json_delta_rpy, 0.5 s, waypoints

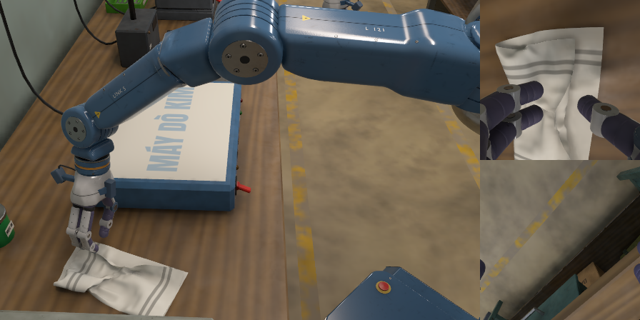R 659 -225 942, 0 0 -100, 0 100 0, 126, tips 0 -75 146, 12 74 147, -12 74 147. L 512 658 868, -11 23 -97, 43 -86 -26, 29, tips 0 24 146, 12 -22 147, -12 -22 147. Camera -88 850 1549, 55 -52 -65, -68 -73 1

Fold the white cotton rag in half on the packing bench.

{"right": {"position": {"x": 0.1, "y": -0.1, "z": 0.2}, "rotation": {"roll": 0.0, "pitch": -0.1, "yaw": 0.0}}, "left": {"position": {"x": 1.3, "y": 7.0, "z": -24.7}, "rotation": {"roll": -3.0, "pitch": -3.5, "yaw": -3.5}, "grip": 0.17, "thumb": {"thumb_x": 0.0, "thumb_y": -5.6, "thumb_z": -1.8}, "index": {"index_x": 0.0, "index_y": 4.3, "index_z": -1.6}, "middle": {"middle_x": 0.0, "middle_y": 4.0, "middle_z": -1.6}}}
